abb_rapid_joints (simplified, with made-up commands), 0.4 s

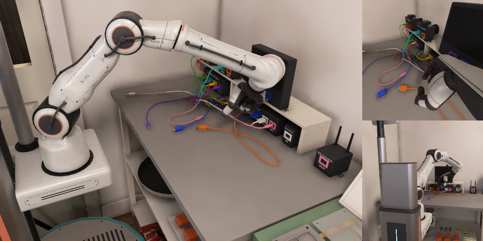R joints 26 37 74 10 99 -95, 627 -98 945, -39 32 -86, 76 64 -11, 14, tips 25 42 155, 25 92 156, 9 62 105, -14 57 94, -30 55 85. Torso joints 436. Base. Camera 55 -946 1504, 36 78 -51, 91 -42 -1
MoveAbsJ [25.9,36.8,74.2,9.7,99.1,-94.8], v10, fine, tool0;
g_MoveTo 13.9;
Set_thumb [24.6,41.5,155.0];
Set_index [24.5,91.8,156.4];
Set_middle [9.1,61.6,105.4];
Set_ring [-13.9,57.0,93.6];
Set_little [-30.0,55.0,85.0];
Set_torso [436.5];
Set_base [0.0,0.0,0.0];

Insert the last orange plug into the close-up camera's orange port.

MoveAbsJ [22.8,42.7,70.9,2.5,111.8,-118.7], v150, fine, tool0;
g_MoveTo 14.1;
Set_thumb [24.6,41.4,155.0];
Set_index [24.6,91.9,156.3];
Set_middle [9.0,61.5,105.2];
Set_ring [-14.0,57.1,93.7];
Set_little [-30.0,55.5,84.4];
Set_base [0.2,0.0,0.0];
